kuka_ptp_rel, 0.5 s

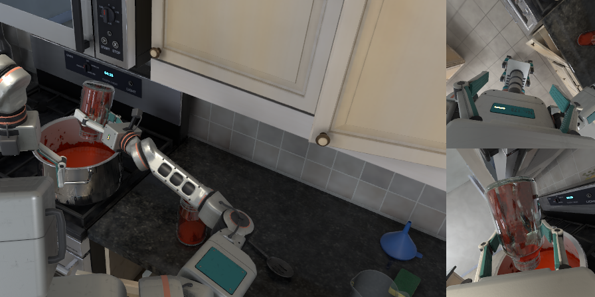R joints 76 37 -66 87 -146 20 -128, 816 -116 1241, 81 58 1, 55 -76 -34, 95. L joints 143 10 -88 82 -88 133 -149, 343 11 1368, 0 0 -100, 0 -100 0, 144. Torso joints 310. Camera -500 -203 2115, 77 -20 -60, -18 -98 10

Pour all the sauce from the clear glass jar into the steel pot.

R: PTP_REL {A1 0.08, A2 0.24, A3 -0.37, A4 1.04, A5 -2.33, A6 0.59, A7 -1.28}
R: GRIP(75.1)
